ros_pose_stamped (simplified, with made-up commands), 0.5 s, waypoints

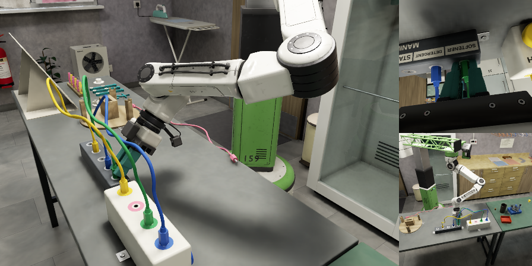R 602 -402 885, 40 -54 -74, 80 60 0, 15. Base. Camera 1255 -165 1300, -90 -6 -43, -6 100 0
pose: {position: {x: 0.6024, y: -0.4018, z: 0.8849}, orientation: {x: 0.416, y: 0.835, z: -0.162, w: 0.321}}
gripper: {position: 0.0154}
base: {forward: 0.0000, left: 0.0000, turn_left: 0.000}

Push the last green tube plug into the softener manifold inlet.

pose: {position: {x: 0.6023, y: -0.4020, z: 0.8845}, orientation: {x: 0.417, y: 0.834, z: -0.160, w: 0.324}}
gripper: {position: 0.0334}
base: {forward: 0.0000, left: 0.0001, turn_left: 0.000}
